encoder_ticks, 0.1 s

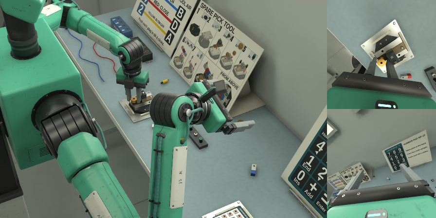R joints 11 65 45 138 80 -87 -135, 435 -425 1360, 90 18 -40, 4 -94 -34, 110. L joints 61 52 -82 126 -113 89 117, 433 209 935, 0 1 -100, 71 -71 0, 28. Torso joints 725. Base. Camera -122 -1189 2125, 33 69 -64, 89 -45 -2
2177,2788,2556,3614,2963,1054,511,110,2746,2644,1121,3477,766,3056,3380,28,725,0,0,2048

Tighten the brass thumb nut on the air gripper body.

2177,2788,2556,3614,2962,1054,511,110,2745,2644,1121,3476,768,3056,3382,28,725,0,0,2048
